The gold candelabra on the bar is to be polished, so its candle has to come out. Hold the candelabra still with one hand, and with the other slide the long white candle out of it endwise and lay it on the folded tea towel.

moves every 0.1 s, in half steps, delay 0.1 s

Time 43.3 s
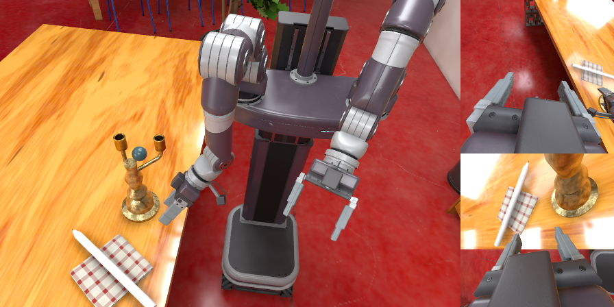C547 R462693372438574473501535594070e499581389 L545642335460564434414500552094e591552411

R484490542520512531500
R483488540518512529500
R483484538518512529500
R482482536518514529500
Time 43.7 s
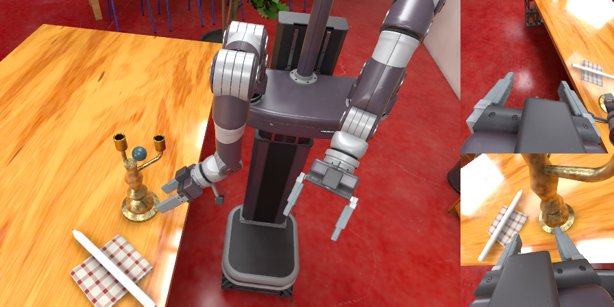C547 R458691383420559490502520598070e505589383 L545642335460564434414500552094e591552411

R484482532516514530500
R485482527516514530500
R484482525515516528500
R487484519515514524500
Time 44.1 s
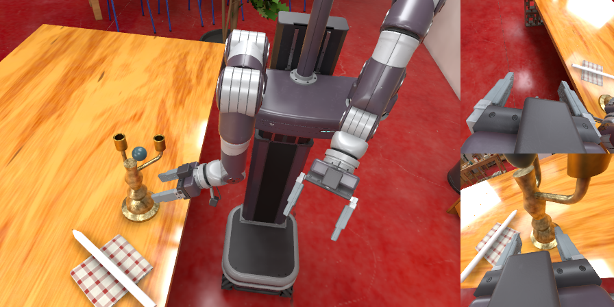C547 R454687389409540506510508599070e507596380 L545642335460564434414500552094e591552411

R490488510514510522500
R492492502509506517500
R494494499506504511500
hold
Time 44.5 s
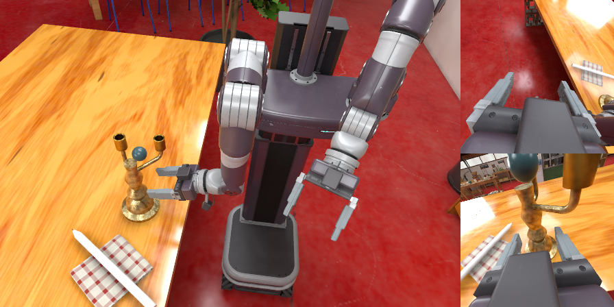C547 R451685391405526515516501599070e507602378 L545642335460564434414500552094e591552411

R500498502500500502500
hold
hold
R492502500
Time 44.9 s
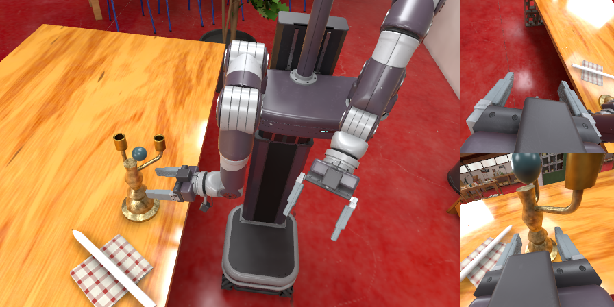C547 R451685391404524516517500599070e507602378 L545642335460564434414500552094e591552411

R478508500
R460514504
R448516506
R447514508500500500500
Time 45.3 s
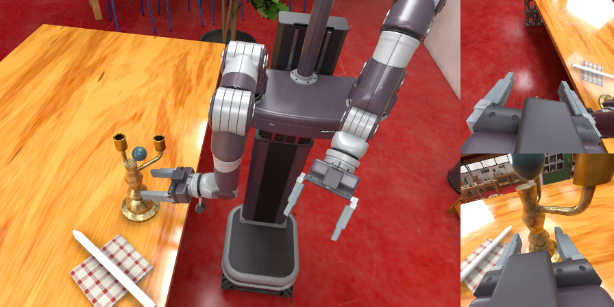C547 R446687391404524516517500599070e502604378 L546642335460564434414500552094e591552411

R451512509
R463508507
R477504506
R491502504
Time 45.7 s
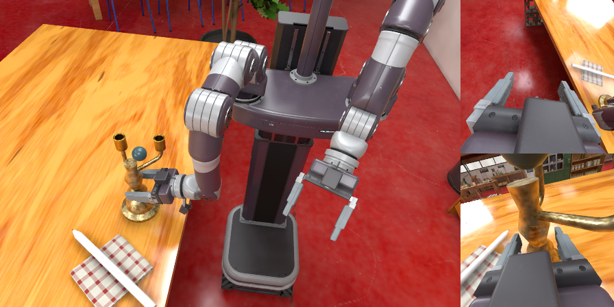C547 R434690392404524517517500599070e490608381 L545642335460564434414500552094e591552411

hold
hold
R502496502500500500460
R502496502500500500460
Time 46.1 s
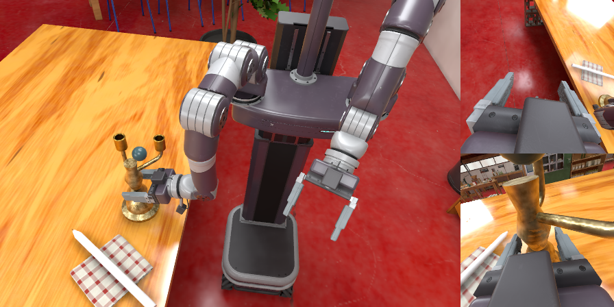C547 R433691392404524516517500599070e489608381 L545642335460564434414500552094e591552411

R503498504500500500460
R502498502500500500460
R502498502500500500490
R502494502500500500490
R502486502500500500490
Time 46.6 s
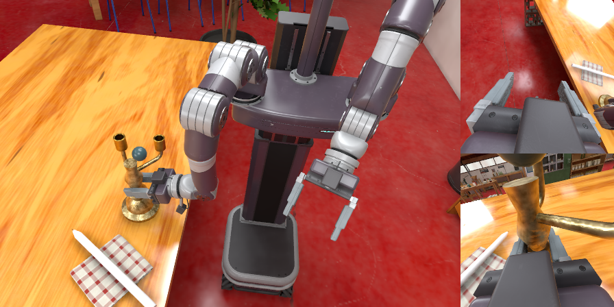C547 R433690392404524517517500599044e489608381 L545642335460564434414500552094e591552411

R502476502
R503466504
R505468503
R507472503
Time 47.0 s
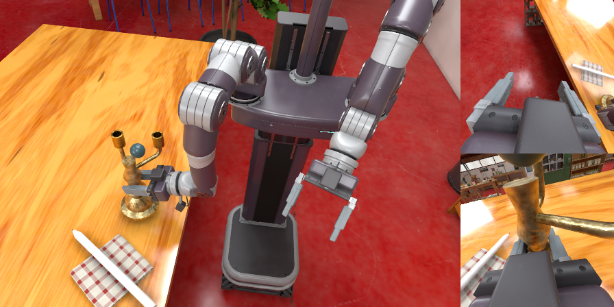C547 R433686392405525516517500599044e490603382 L545642335460564434414500552094e591552411

R504480501
hold
R502494502
hold
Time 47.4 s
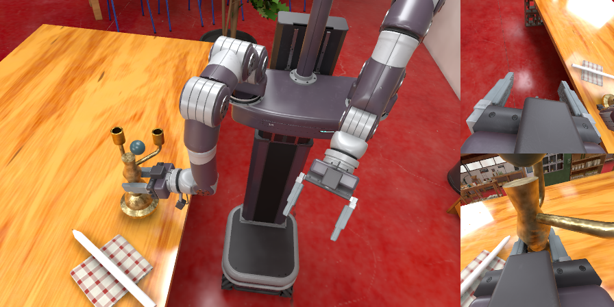C547 R433685392404524517517500599044e490602382 L545642335460564434414500552094e591552411

hold
hold
R507492503
R507492503
R505492503
